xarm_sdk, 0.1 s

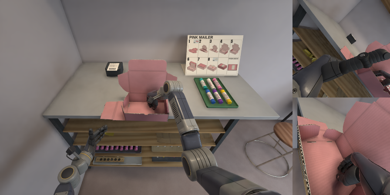R 652 -35 868, 1 0 -100, 81 59 1, 10, tips 15 34 125, 21 59 125, 4 60 125, -13 60 122, -27 62 110. L 491 193 838, 58 -81 -10, -79 -59 18, 90, tips 122 0 37, 21 -104 125, 4 -107 126, -12 -107 122, -29 -103 103. Base. Head 0 42. Camera 114 1 1428, 74 0 -67, 0 -100 0
right.set_servo_cartesian([651.8, -34.7, 868.1, 179.6, 0.1, 126.2])
right.set_gripper_position(91)
right.move_thumb(15.0, 34.3, 124.8)
right.move_index(21.2, 59.5, 125.2)
right.move_middle(3.8, 59.7, 124.8)
right.move_ring(-12.6, 60.1, 121.8)
right.move_little(-27.1, 62.2, 109.6)
left.set_servo_cartesian([490.9, 193.4, 838.3, 119.9, -78.1, 6.2])
left.set_gripper_position(801)
left.move_thumb(121.5, 0.0, 37.0)
left.move_index(20.8, -104.4, 124.7)
left.move_middle(3.9, -106.6, 125.5)
left.move_ring(-12.2, -106.7, 121.7)
left.move_little(-29.0, -103.4, 102.6)
base.move(0.0, 0.0, 0.0)
head.move(0.1, 42.1)

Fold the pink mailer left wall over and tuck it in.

right.set_servo_cartesian([650.2, -36.1, 857.2, 180.0, 0.1, 126.2])
right.set_gripper_position(137)
right.move_thumb(14.0, 28.9, 125.3)
right.move_index(21.2, 59.6, 125.3)
right.move_middle(3.4, 59.4, 125.6)
right.move_ring(-12.6, 60.2, 121.8)
left.set_servo_cartesian([491.8, 193.3, 838.9, 117.6, -78.0, 8.4])
left.set_gripper_position(792)
left.move_thumb(122.3, -0.8, 31.9)
left.move_index(20.7, -105.4, 124.8)
left.move_middle(3.9, -106.7, 124.8)
left.move_ring(-12.2, -106.8, 121.6)
left.move_little(-28.0, -104.6, 102.3)
head.move(0.2, 42.2)
